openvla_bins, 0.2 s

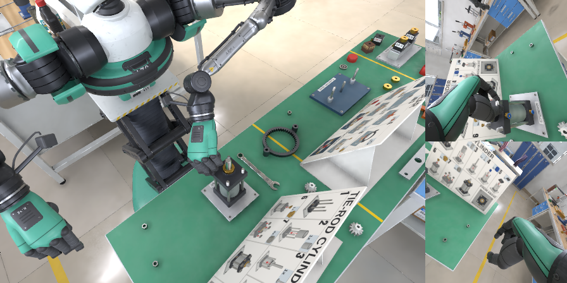R -288 196 537, 7 59 81, 71 54 -45, 21, tips 15 22 124, 15 72 125, 6 43 74, -10 40 67, -22 39 60. L 0 69 678, 43 63 64, 34 -77 54, 1, tips 16 -35 124, 16 -58 125, 7 -44 69, -9 -40 61, -21 -40 55. Base. Camera 733, -8 -60 -80

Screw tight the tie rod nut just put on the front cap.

128 128 128 128 128 128 56 128 128 128 128 128 128 128 128 128 128 128 128 128 128 128 128 127 129 134 163 175 0 128 128 128 128 128 128 128 128 127 127 128 127 128 128 127 128 128 128
